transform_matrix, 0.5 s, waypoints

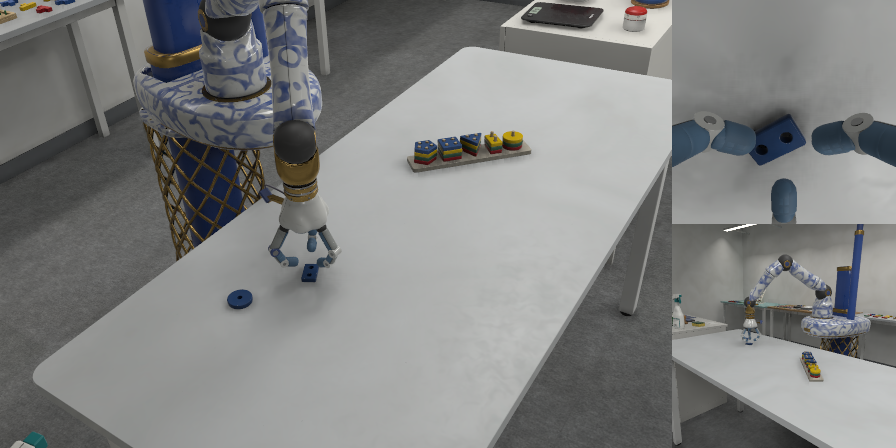R 519 -186 27, -1 0 -100, 33 94 0, 41, tips 0 -29 132, 25 14 132, -25 14 133. Base. Camera 1371 -798 833, -64 51 -57, 66 74 -7
matrix: -0.943 0.334 -0.005 0.519 0.334 0.943 0.003 -0.186 0.006 0.001 -1.000 0.027; gripper: 0.041; thumb: 0.000 -0.029 0.132; index: 0.025 0.014 0.132; middle: -0.025 0.014 0.133
base: 0.000 0.000 0.000

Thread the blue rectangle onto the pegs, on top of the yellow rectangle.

matrix: -0.943 0.334 -0.003 0.521 0.334 0.943 0.000 -0.185 0.003 -0.001 -1.000 -0.003; thumb: 0.000 -0.028 0.132; index: 0.024 0.014 0.132; middle: -0.024 0.014 0.132
